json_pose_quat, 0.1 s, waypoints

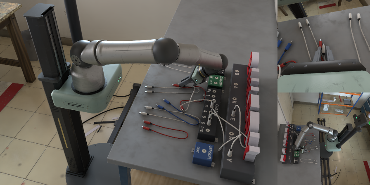R 442 205 844, -70 8 -71, 12 99 0, 16. Base. Camera 589 -947 1764, -24 72 -65, 96 28 -4
{"arm": {"position": [0.442, 0.205, 0.844], "rotation": [0.381, -0.054, -0.923, -0.022], "gripper": 0.016}, "base": [0.000, 0.000, 0.000]}

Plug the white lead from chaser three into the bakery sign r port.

{"arm": {"position": [0.442, 0.212, 0.840]}, "base": [0.000, 0.001, 0.000]}
